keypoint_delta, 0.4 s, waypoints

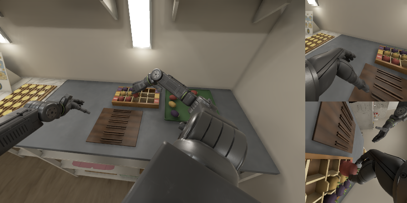R -111 494 582, -43 74 52, -78 -3 -62, 18, tips 13 19 104, 13 61 105, 6 38 53, -8 36 47, -19 35 43. L -347 440 395, 49 80 36, 66 -7 -75, 81, tips 13 10 103, 18 -89 104, 3 -90 105, -11 -90 102, -24 -88 86. Base. Head -54 45. Camera 1472, 0 71 70, 100 0 0

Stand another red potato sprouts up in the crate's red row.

R496513499486496492511498510t502521494i502481495m500500500r500500500l500500500 L501500500 B500500500
